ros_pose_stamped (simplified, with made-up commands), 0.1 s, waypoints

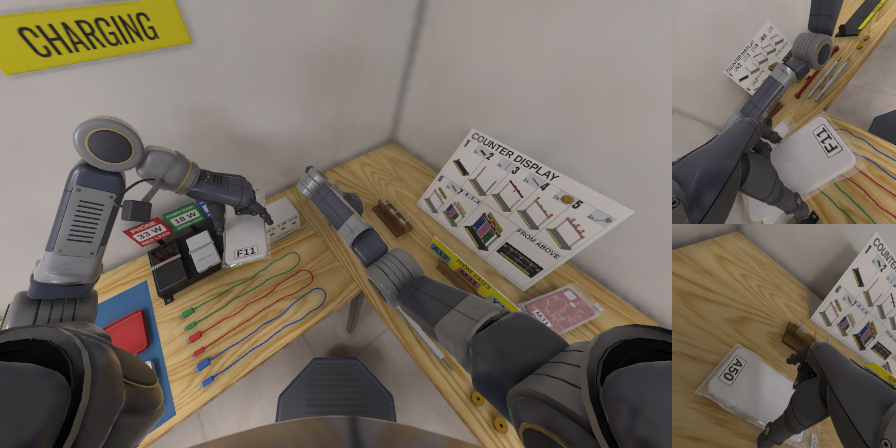R 603 -39 41, 0 0 -100, 44 -90 0, 71, tips 15 -12 123, 15 104 124, 6 44 74, -10 40 66, -22 39 60. L 397 192 268, 0 0 -100, -26 96 0, 61, tips 15 5 125, 15 -96 126, 6 -45 63, -10 -42 56, -22 -41 51. Base. Head 0 53. Camera 108 2 656, 60 0 -80, 0 -100 0
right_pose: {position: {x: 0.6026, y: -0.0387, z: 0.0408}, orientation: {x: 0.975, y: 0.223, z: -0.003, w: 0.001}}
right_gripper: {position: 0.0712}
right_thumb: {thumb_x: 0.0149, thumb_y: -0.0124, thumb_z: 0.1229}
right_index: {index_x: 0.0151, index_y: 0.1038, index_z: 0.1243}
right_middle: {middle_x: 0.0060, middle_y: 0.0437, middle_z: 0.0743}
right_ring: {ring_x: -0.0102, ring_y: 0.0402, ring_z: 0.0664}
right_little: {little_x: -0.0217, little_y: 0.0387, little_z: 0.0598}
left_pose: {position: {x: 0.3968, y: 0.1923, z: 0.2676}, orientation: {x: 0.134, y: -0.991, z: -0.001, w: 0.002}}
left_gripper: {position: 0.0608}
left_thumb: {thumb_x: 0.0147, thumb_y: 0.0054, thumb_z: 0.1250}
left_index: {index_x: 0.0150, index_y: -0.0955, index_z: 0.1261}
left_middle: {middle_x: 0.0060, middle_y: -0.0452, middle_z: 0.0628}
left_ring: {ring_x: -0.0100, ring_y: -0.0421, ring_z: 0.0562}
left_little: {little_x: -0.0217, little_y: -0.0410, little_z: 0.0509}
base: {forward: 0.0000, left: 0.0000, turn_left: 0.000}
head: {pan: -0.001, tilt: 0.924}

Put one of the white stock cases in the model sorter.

right_pose: {position: {x: 0.6049, y: -0.0392, z: 0.0268}, orientation: {x: 0.974, y: 0.226, z: -0.001, w: 0.001}}
right_thumb: {thumb_x: 0.0149, thumb_y: -0.0121, thumb_z: 0.1235}
right_index: {index_x: 0.0154, index_y: 0.1055, index_z: 0.1241}
right_middle: {middle_x: 0.0060, middle_y: 0.0435, middle_z: 0.0753}
right_ring: {ring_x: -0.0101, ring_y: 0.0405, ring_z: 0.0673}
right_little: {little_x: -0.0215, little_y: 0.0387, little_z: 0.0596}
left_pose: {position: {x: 0.3966, y: 0.1928, z: 0.2677}, orientation: {x: 0.134, y: -0.991, z: -0.001, w: 0.002}}
left_gripper: {position: 0.0450}
left_thumb: {thumb_x: 0.0147, thumb_y: -0.0016, thumb_z: 0.1259}
left_index: {index_x: 0.0151, index_y: -0.0888, index_z: 0.1272}
left_middle: {middle_x: 0.0060, middle_y: -0.0448, middle_z: 0.0626}
left_ring: {ring_x: -0.0103, ring_y: -0.0420, ring_z: 0.0564}
left_little: {little_x: -0.0213, little_y: -0.0410, little_z: 0.0507}
base: {forward: -0.0001, left: -0.0001, turn_left: 0.000}
head: {pan: 0.002, tilt: 0.924}
